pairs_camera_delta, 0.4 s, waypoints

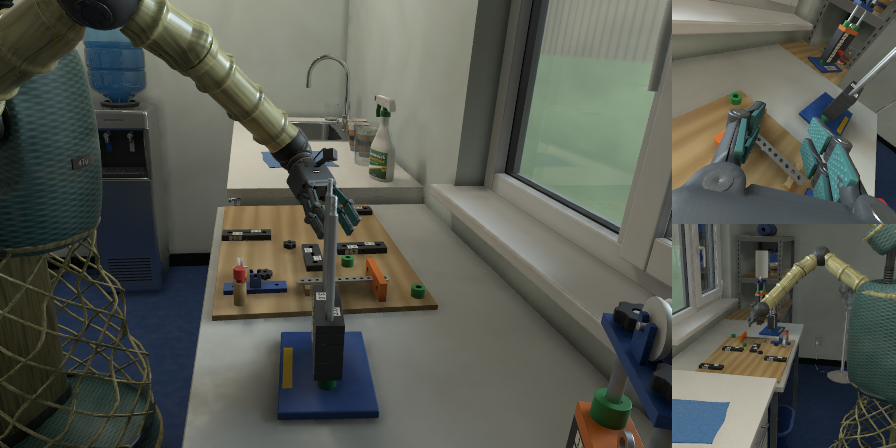R 2 -1 1000, 46 75 -47, -79 10 -61, 58. Base. Camera 494, 4 -94 -35

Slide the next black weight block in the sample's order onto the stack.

position x=+13 y=-37 z=+144 rotation rx=+2.9 ry=-21.6 rz=-6.3 | base forward=+0 left=+0 turn_left=+0.0
